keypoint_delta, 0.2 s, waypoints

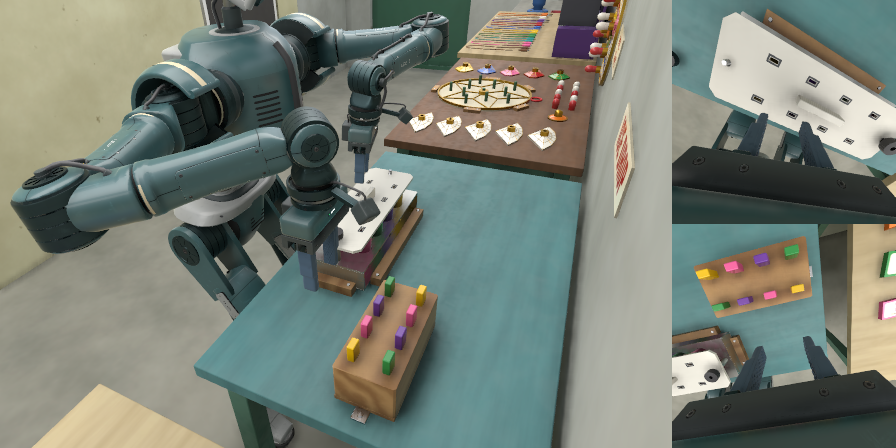R -44 432 514, 0 100 0, -44 0 -90, 53. L 33 482 904, -7 100 0, -22 -1 -98, 44. Base. Camera 627, -3 57 82, 100 5 0

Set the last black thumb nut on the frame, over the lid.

R500500500 L523507552496501501485500503
